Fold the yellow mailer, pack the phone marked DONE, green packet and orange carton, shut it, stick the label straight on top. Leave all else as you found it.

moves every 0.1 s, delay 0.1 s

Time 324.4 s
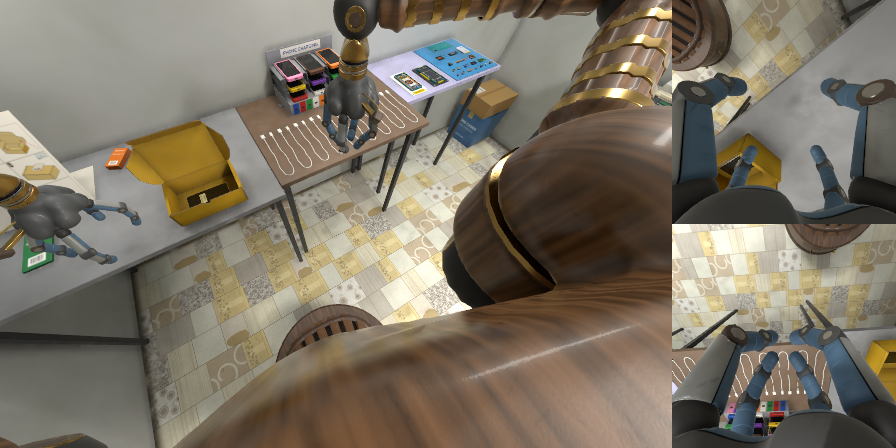C561 R505611383500600500405500531030t500475679i525500679m500525679r475500679e608528364 L335640318500600500419501442139t500579679i580500679m500420679r421500679e329579216 E474561

L455503485500516500500e500495489
L454504490500515501500
L452504495500515502500
L452505499500516501500
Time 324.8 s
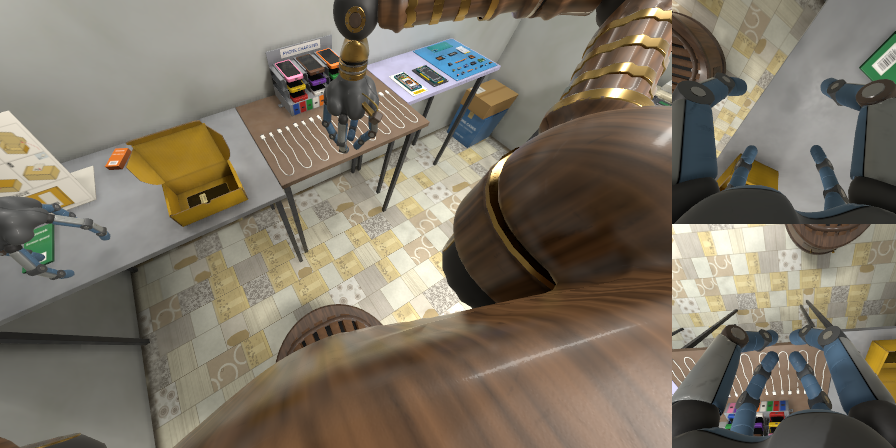C561 R505612383500600500405500531030t500475679i525500679m500525679r475500679e608528364 L314642312501600500407501463139t500579679i580500679m500420679r421500679e329578209 E474561

L451505503500516501500e498495517
L450506507500515502500e498494523
L450506510501515502500e498496530
L450507511501516501500e500498533
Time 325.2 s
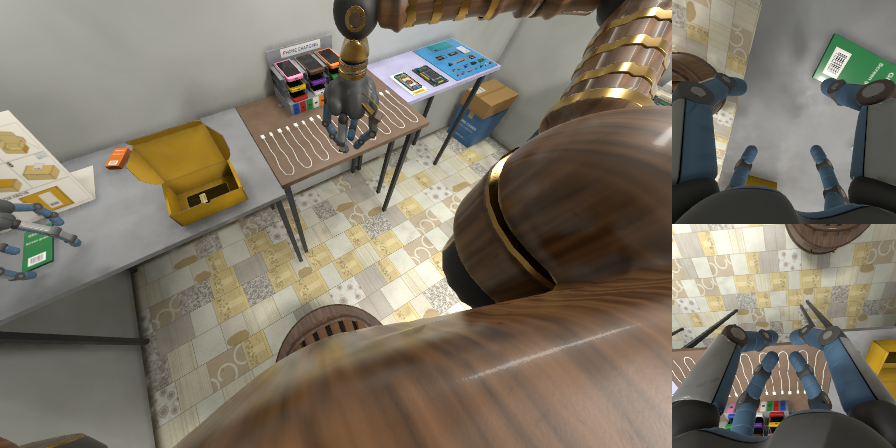C561 R505611383500600500405500531030t500475679i525500679m500525679r475500679e608528364 L292645314502600499401501487139t500579679i580500679m500420679r421500679e329576215 E474561

L449507511501516502500e500496539
L451507511500515502500
L457505510500513502500
L463504510501511502500
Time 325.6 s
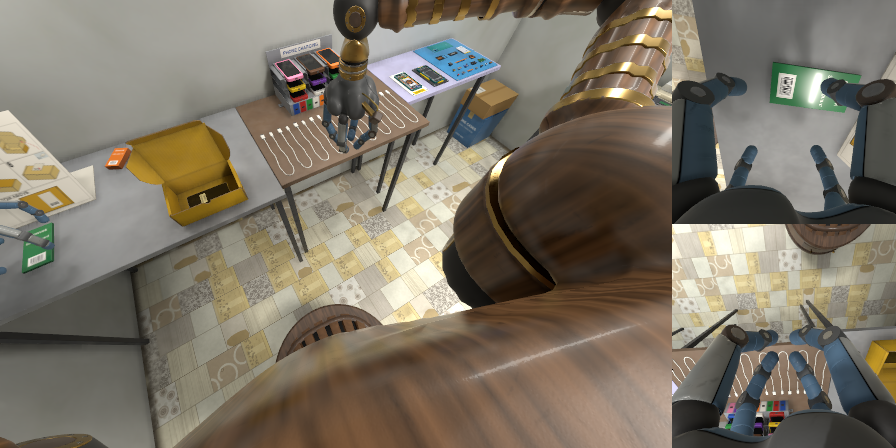C561 R505611383500600500405500531030t500475679i525500679m500525679r475500679e608528364 L269648318503600499401503511139t500579679i580500679m500420679r421500679e329574231 E474561

L470503508501509503500
L485501504500505503500
L497499501
hold
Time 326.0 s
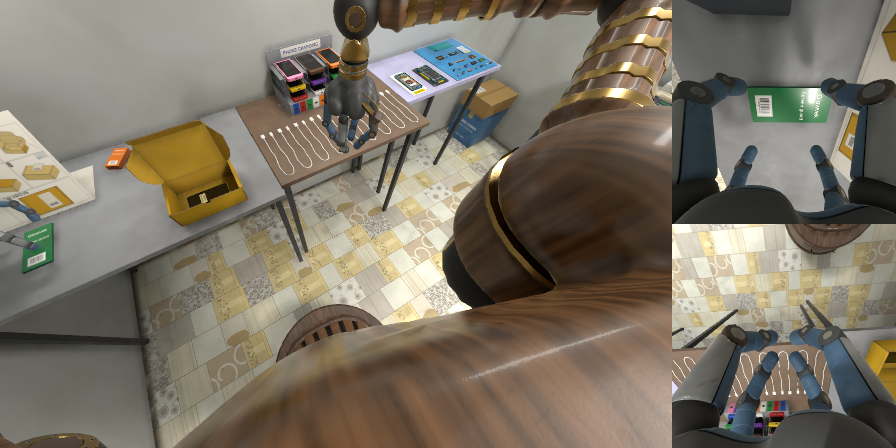C561 R506611383500600500405500531030t500475679i525500679m500525679r475500679e608528363 L259650320501600500402501522139t500579679i580500679m500420679r421500679e331574245 E474561

hold
hold
hold
L503498501
